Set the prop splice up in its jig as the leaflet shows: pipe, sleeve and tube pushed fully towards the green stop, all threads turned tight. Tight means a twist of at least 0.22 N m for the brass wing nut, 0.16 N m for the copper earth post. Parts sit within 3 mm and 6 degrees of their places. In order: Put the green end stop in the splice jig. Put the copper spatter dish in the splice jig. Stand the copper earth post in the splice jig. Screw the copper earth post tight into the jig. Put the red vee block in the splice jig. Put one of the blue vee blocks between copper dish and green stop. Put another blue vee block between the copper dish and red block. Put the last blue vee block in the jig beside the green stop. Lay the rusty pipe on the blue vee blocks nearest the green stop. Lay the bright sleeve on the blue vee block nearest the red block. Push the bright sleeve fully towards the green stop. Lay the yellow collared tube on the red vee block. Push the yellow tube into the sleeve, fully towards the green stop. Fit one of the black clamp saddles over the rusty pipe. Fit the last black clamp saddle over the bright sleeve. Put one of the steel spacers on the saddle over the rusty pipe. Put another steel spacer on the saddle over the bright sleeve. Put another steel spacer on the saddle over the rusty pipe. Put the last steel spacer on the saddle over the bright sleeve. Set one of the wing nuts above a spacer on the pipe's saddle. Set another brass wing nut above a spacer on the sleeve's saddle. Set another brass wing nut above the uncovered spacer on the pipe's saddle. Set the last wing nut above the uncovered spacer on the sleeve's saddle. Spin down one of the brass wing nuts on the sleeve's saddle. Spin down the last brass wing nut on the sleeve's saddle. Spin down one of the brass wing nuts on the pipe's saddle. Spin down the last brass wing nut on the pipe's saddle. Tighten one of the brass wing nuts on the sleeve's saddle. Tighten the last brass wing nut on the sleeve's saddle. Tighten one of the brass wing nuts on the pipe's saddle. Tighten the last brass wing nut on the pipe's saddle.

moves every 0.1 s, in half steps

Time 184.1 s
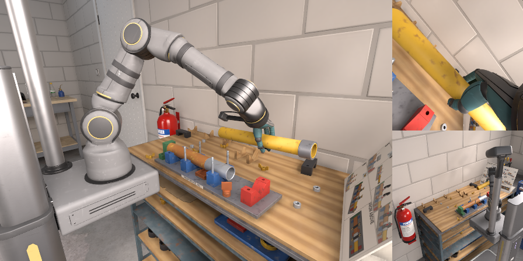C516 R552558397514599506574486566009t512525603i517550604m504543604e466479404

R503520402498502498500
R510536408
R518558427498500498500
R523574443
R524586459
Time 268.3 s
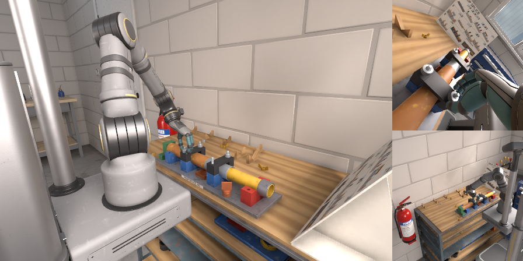C516 R489572437500600501567501425027t512519604i517560605m503557605e451475397

Ri500498500
Ri500497500
hold
R502496500t500497500i500503500m500504500
R500480498t500495500i500505500
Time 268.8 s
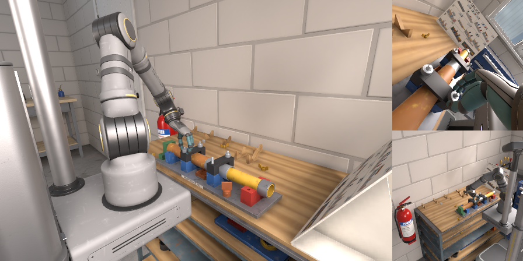C516 R489572437500600501566501425029t512519605i517560605m504562605e451475397

R502462504500496500500
R507454530500482498500
R511458563500464498500
R515474595500446496500
R519486615500434494500
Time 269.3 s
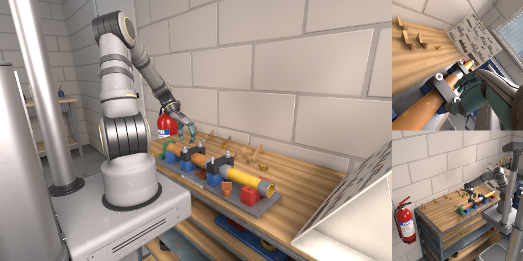C516 R490564447501600501581500441035t512516605i517563605m504563605e451475396

R520496627500428494500
R520498631500426494500e482530549
R520500633502424494500
R520500633502424494500
R522500631502424494500
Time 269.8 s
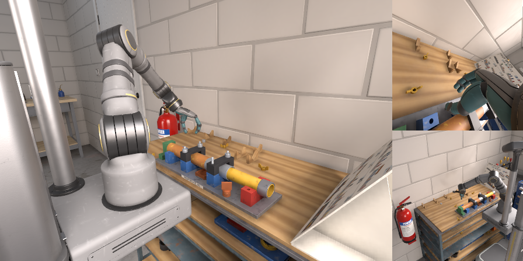C516 R494564475505600502599496489035t512516605i517563605m504563605e448481406

R522500631502426494500
R522500631502424494500
R522500633502424494500
R522500631502424494500
R524500631504424494500
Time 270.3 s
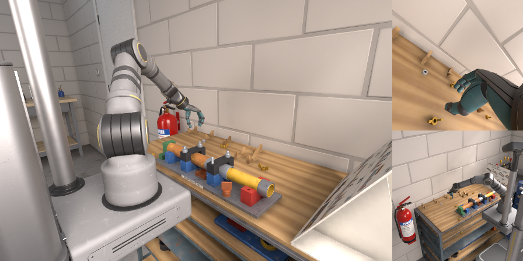C516 R498564502507600504591492541035t512516605i517563605m504563605e453488415

R524508629504424494500
R528518625504426494500
R535548612504430496500
R542576592504434496500
R547600568506444498500
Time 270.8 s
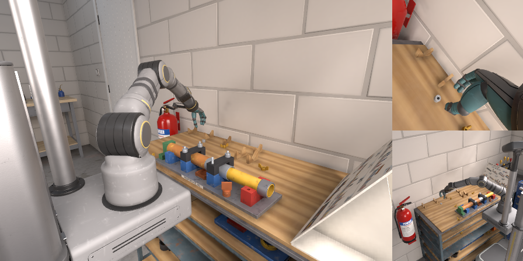C516 R504573526507599508559489580035t512516605i517563605m504563605e467503426

R544608548506456498500
R533596528506472500500
R519574513504484500500
R510544504
hold
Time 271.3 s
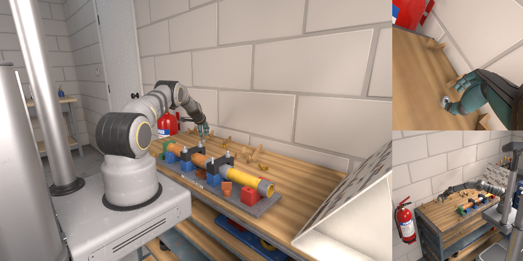C516 R509589531506599512545487589035t512516605i517563605m504563605e478518430

hold
R502500498
hold
hold
R500510496
R498520496
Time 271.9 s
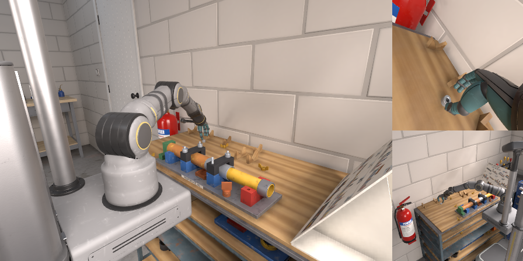C516 R509590531506599512545486588035t512516605i517563605m504563605e478519430

R498530496
R498528498
R500520498
hold
hold
Rt501504500i500497500m499497500
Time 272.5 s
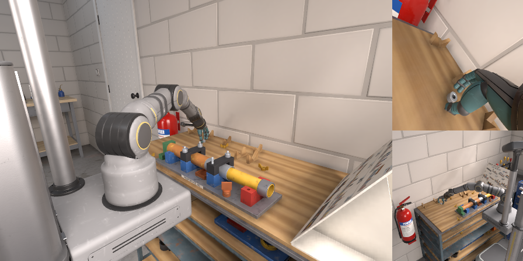C516 R509594530506599512545486588035t512516604i517563605m504563605e477521431

Rt500506500i500495500m499495500
Rm500495500
Rt500506500i500495500m500495500
R502502500502500500500t500505500i500495500m500495500
Rt500506500i500495500m500495500
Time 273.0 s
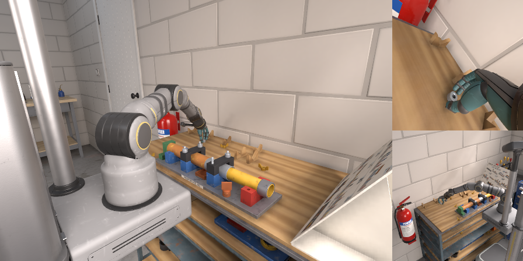C516 R509594530506599512545487588025t512519605i517557605m503556605e477521430

Rt500506500i501495500m500495500
Rt501507499i501495500m500495500
Rt501508499i500495500m500495500
Rt501503499i500498500m500495500
Rm500499499
Rt501508498i500495498m500499499
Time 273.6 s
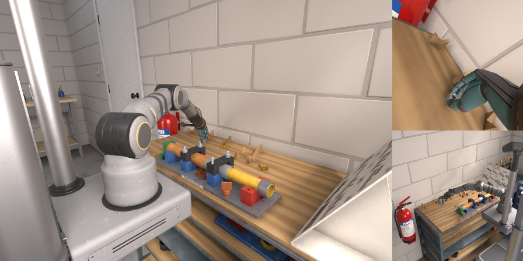C516 R509595531506599513545486588015t512523605i518552606m503550606e477521430

Rt501514496i499492497m500497498
Rt501516495i499491497
R502498498m501496498
R502486498
R502474498t501514496m501495498
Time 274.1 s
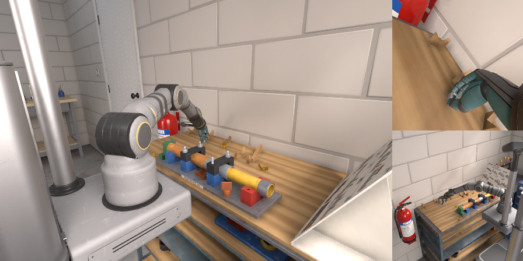C516 R509594530506599513545486588013t512525604i518551605m504550605e477521430

R502464500i499491497
R500464498
R500474498
R500484498
hold
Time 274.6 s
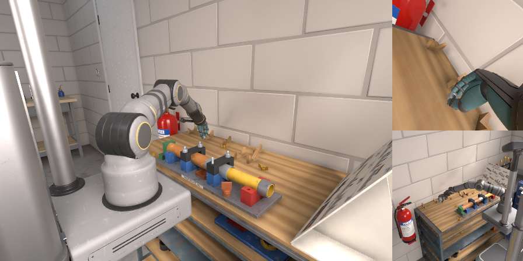C516 R509589530506599513545486588013t512525604i518551605m504550605e477517429

hold
hold
R502480492500496500500
R503460482500492500500
R504426466500486500500
R504402452500482500500
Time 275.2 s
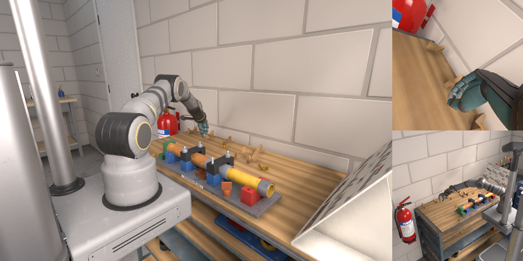C516 R509585529506599513542486589013t512525604i518551605m504550605e479511427

R503380444500476500500
R503370440500474502500
R503366438500472502500
R505366436498472502500
R505368430498470500500
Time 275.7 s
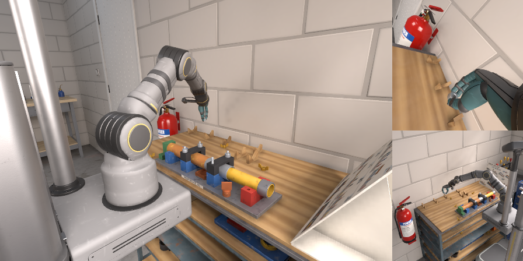C516 R510558517503599514525485596013t512525604i518551605m504550605e486493411

R506374422498468500500
R505390404500464500500
R505412386500458502500
R506442370500454502500
R509464360500450502500e538482378
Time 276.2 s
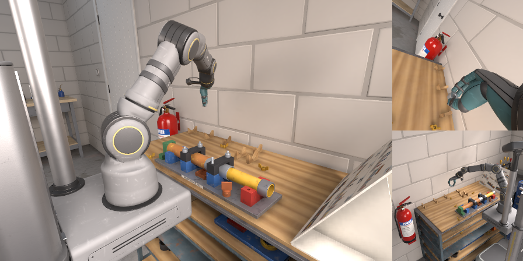C516 R510537497500599514500486599013t512525604i518551605m504550605e492482390

R507482356500448502500e536494378
R507492352500448502500e532504381
R507496352498448502500e525510387
R507498352498450502500
R507498352498448502500
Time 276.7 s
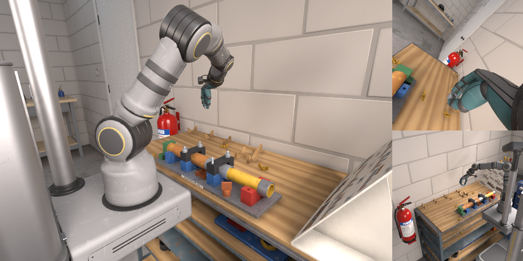C516 R511536467495599513465486593013t512525604i518551605m504550605e498482365

R507500352500448502500
R507506354500448502500
R509516356500450502500
R509536360498450502500t501513497i500490497
R506554366498452502500
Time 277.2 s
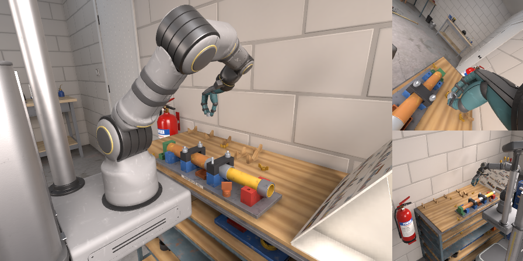C516 R512538437491599511435486575013t512525604i518551605m504550605e499488346

R506572374498454502500
R506586384498458502500
R505594396498462502500
R504594410498466502500
R503582436500474500500
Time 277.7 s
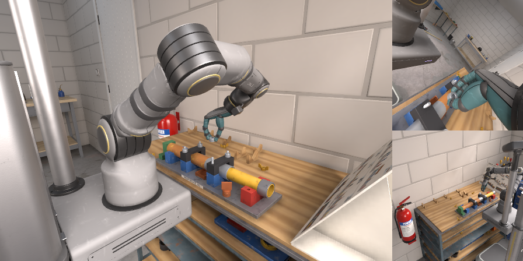C516 R513555414488599507416486553013t512525605i519550605m504550605e500497335

R502564462
R501540484
R500518496498498500500
R500506500
hold
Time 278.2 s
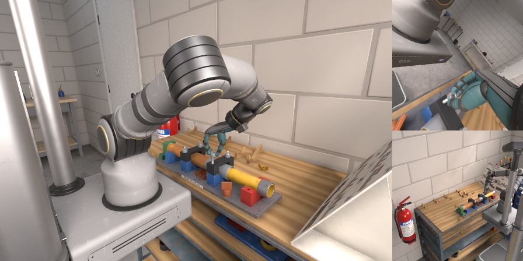C516 R513564409487599506413486547013t512525605i519550605m504550605e502500334

hold
R498500504498500500500
R498502508496500498500
R498504508
R500506506
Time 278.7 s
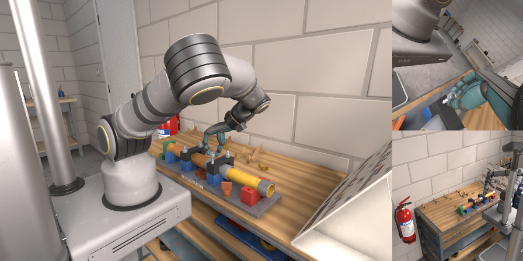C516 R512565410488599504413487547013t512525605i519550605m504550605e502500335

R500508502
R500510502
R500510500
R500510500
hold
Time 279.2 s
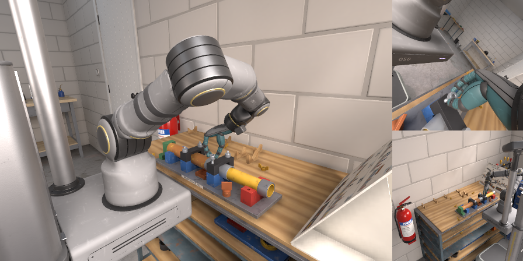C516 R512566410488599505413487547013t512525605i519550605m504550605e503500335

hold
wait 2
R500506500
R500512502
R500518502
R502518502
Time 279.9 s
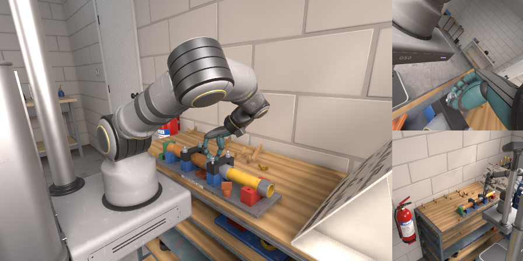C516 R512568410488599504413487547013t512525605i519550605m504550605e503501335

R502518500500500498500
R500516500t502514496i499492497
R500512500
hold
hold
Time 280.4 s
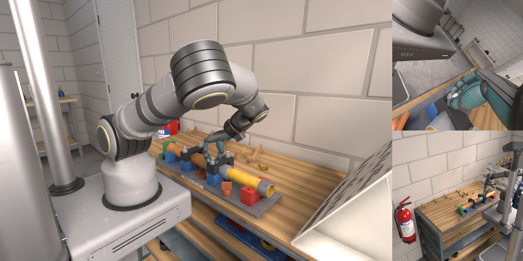C516 R512571410489599505413488547013t513525605i519550605m504550605e504502335

hold
hold
hold
Rt501507498i499496498m500498499
Rt499500500i500499500m500499500
Rt500499500i500501500m500501500
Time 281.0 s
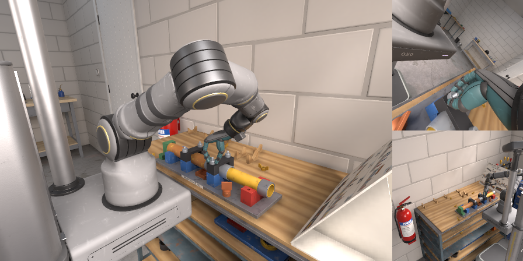C516 R512571410489599504413488547014t513524605i519551605m504550605e504502335

Rt500498500i500501500m500502500
Rt500498500i500502500m500502500
Rt500497500i500503500m500503500
Rt500494500i500506500m500507500
Ri499505500m500505500
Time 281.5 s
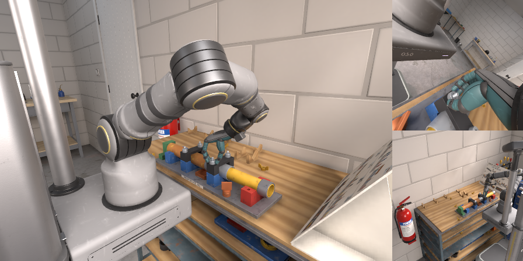C516 R512571410489599504413488547019t512523604i519555606m504555605e504502335

Ri499503500
Rt500495500
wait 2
Rt501497501
hold
R502494500
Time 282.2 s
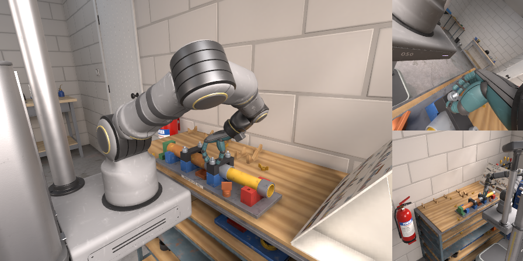C516 R512571410489599505413488547026t513519604i518558606m504558605e504502335

R502484500
R500474500
R500468502t500503500
R500474500
hold
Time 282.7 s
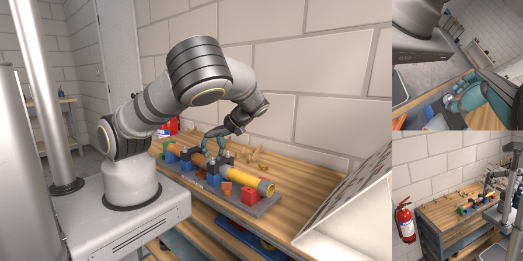C516 R512567410489599505413488547027t513518605i518558606m504558605e503500335

R500492500
hold
hold
hold
hold
Re491472520
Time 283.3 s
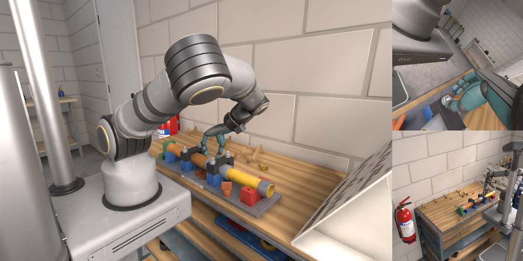C516 R512566410489599505413488547025t513520605i518558606m504558605e502500335

Re478444541
Re469424563
R502500502e465422572
Re464430576
R502500500e464438578
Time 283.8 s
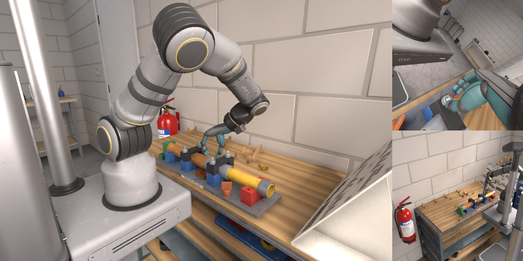C516 R512566410489599504413488547025t513520605i518558606m504558605e497487346

Re466448578
Re468458577
Re471468569
hold
Re489490527
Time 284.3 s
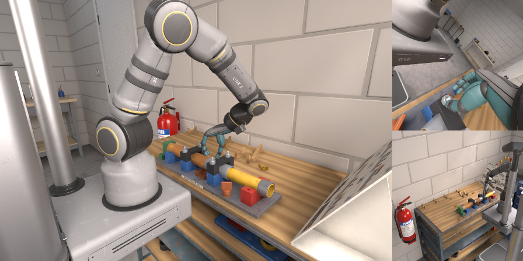C516 R512566410489599505413488547025t513520605i518558606m504558605e490478360

hold
hold
hold
hold
R515500513498514500500t499497500i500503500m500504500
R531500525498528500500t499496500i500504500m500505500
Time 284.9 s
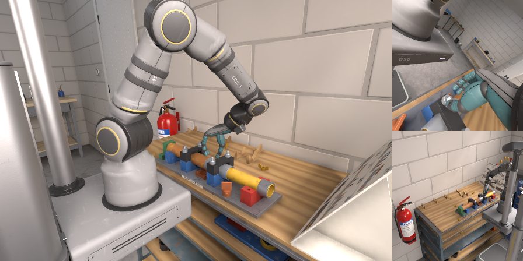C516 R513566410489599505413488548026t513520605i518559606m503559606e490477362

R554500545496546500500i500504500
R567500555496560498500
R577500564496568498500
R581500566496574496500
R583500568496574496500
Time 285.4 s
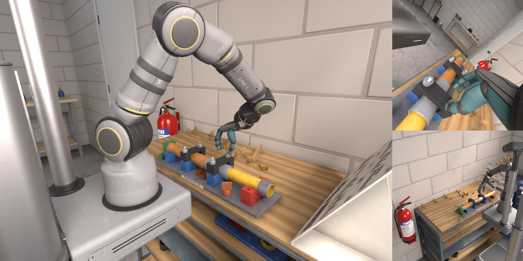C516 R526566421492600505439491579034t512516605i518563606m503563606e494480363

R583500568494574496500
R581498568496574496500
R581498568496574496500
R583498570496574496500
R583500568496574496500
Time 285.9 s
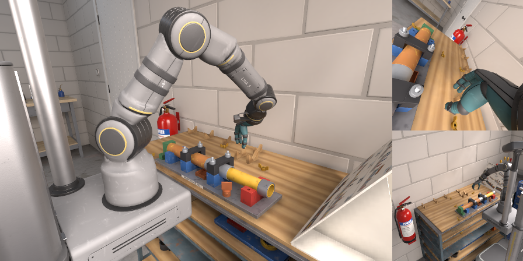C516 R543566435496600504487496599034t512516605i518563606m503563606e497481368

R581504566496574496500
R579510558496574496500
R576530540496574496500
R571554515494572498500
R561580491496566498500
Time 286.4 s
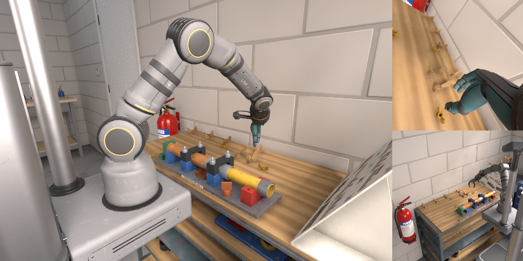C516 R559571445499600501538499592034t512516605i518563606m503563606e499484378

R549594472496556498500
R531588471498538498500
R517570481498522498500
R508542490
R502520496
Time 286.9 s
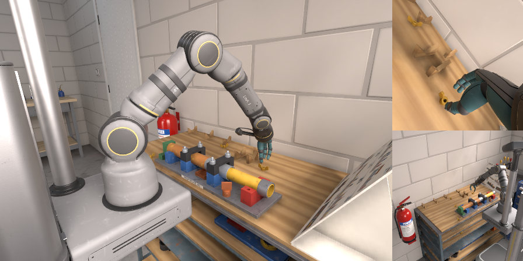C516 R565586441500600500561500579034t512516605i518563606m503563606e504489382

hold
hold
R500500500
hold
R500504500
R500514500500498500500
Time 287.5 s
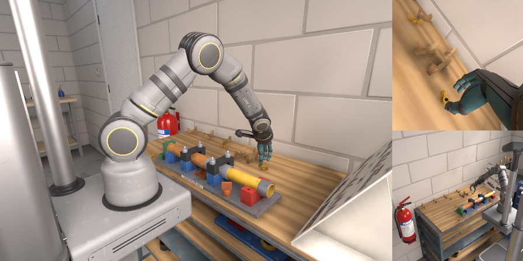C516 R566588441500600500561500579034t512516605i518563606m503563606e505490382

R500526500
R502534500500496500500
R500536500
R500532500
R500522498
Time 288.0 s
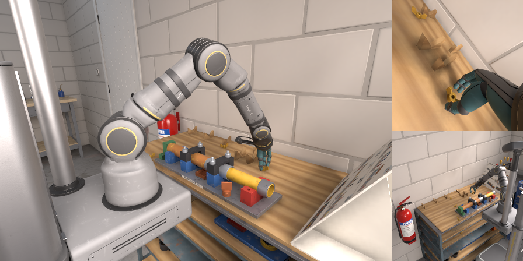C516 R565594441500600499560500580034t512516605i518563606m503563606e508494381

hold
hold
hold
Rt500507500i500494500m500494500
hold
Rt500507500i500494500m500494500
